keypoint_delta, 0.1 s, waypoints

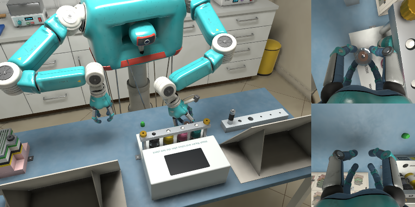R -232 708 744, 0 100 0, 86 0 -51, 38, tips 0 -26 123, 26 0 123, 0 26 123, -26 0 123. L 117 747 743, 44 90 1, 66 -31 -69, 39, tips 0 27 123, 27 0 123, 0 -26 123, -26 0 123. Base. Camera 838, -1 65 76, 100 2 0

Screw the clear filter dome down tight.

R500500499497499504505499500t500500500i500500500m500500500r500500500 L507500529455506445517495440t500483492i474500488m500524489r525500488 B499500500
